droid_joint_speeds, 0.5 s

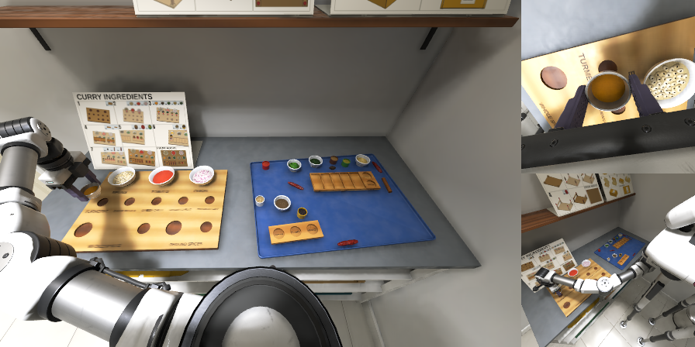R joints -81 91 84 51 93 95 119, 620 561 90, 0 0 -100, 100 2 0, 56. Torso joints 652. Base. Head 0 48. Camera 249 0 582, 67 0 -74, 0 -100 0

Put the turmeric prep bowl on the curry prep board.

[0.01, -0.11, 0.05, -0.04, 0.04, -0.10, 0.03, 0.54, 0.000, 0.000, 0.000, 0.000, 0.00, 0.00]
